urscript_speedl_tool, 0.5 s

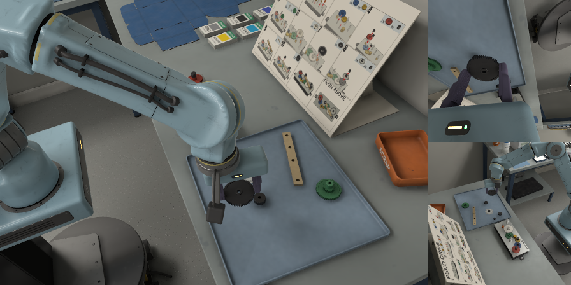R -43 496 337, 0 100 0, -99 0 -17, 54. Base. Camera 589, -9 73 68, 99 12 0

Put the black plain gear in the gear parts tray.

speedl(in_tool([0.070, -0.002, 0.129, 0.00, 0.00, 0.00]), a=5)
rq_move(99)
set_base([0.000, 0.000, 0.000])
